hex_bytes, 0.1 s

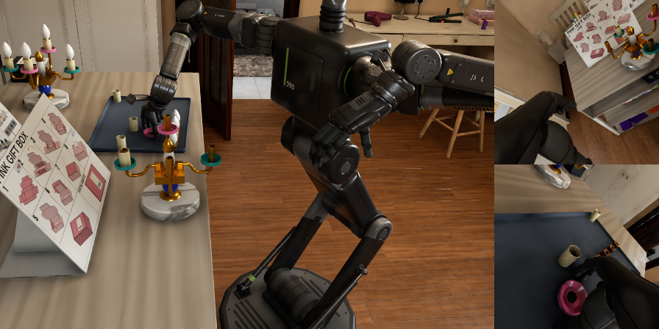R -291 773 1450, 0 100 0, -48 0 88, 76, tips 15 1 124, 23 92 125, 7 92 125, -10 40 66, -22 39 60. L 214 468 817, -1 100 0, 97 1 23, 96, tips 15 12 123, 21 -106 124, 4 -106 125, -13 -107 122, -28 -104 102. Base. Camera 1652, 3 52 85, 100 -5 0

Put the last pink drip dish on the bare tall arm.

8008008008008008003B67FF8218008007D88008007E5800800800800800800800800800800800800800000800800800800800800800800800800800800800800800800800800
